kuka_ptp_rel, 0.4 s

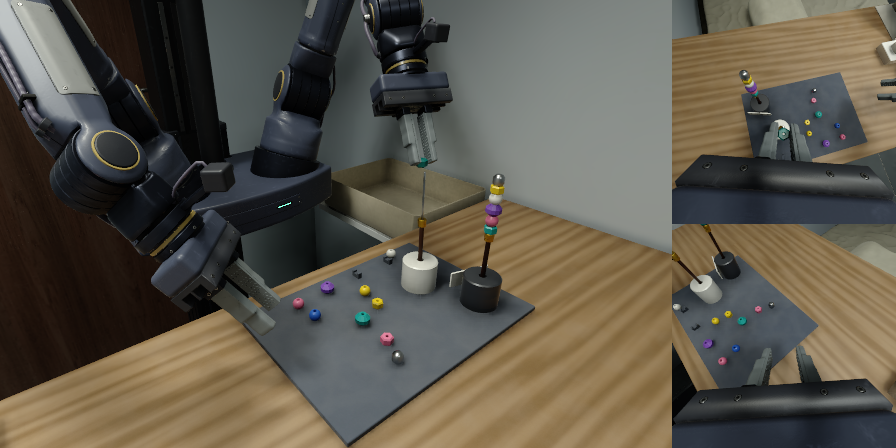R joints 12 32 -2 107 45 26 74, 529 -192 896, 42 50 -76, 77 -64 0, 34. L joints -18 17 -2 112 150 -28 14, 498 110 1011, 49 -20 -85, -36 -93 1, 16. Torso joints 498. Base. Camera 875 -366 1189, -70 57 -44, 64 77 -2

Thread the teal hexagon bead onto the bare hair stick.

L: PTP_REL {A1 0.25, A2 1.48, A3 0.16, A4 -1.52, A5 0.07, A6 0.00, A7 -0.16}
L: GRIP(11.0)
